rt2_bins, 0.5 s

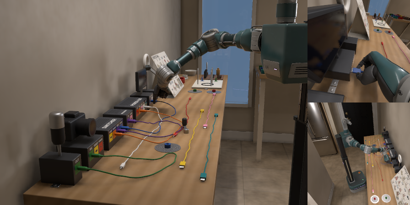R 499 -540 54, 42 -25 -87, -51 -86 0, 1, tips 8 37 122, 15 62 125, 7 45 62, -10 43 56, -22 42 51. Base. Camera 707 1235 454, -11 -97 -23, -99 12 -2

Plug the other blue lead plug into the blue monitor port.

0 133 128 128 128 128 128 255 128 130 126 129 126 126 128 128 128 128 128 128 128 128 128 128 128 128
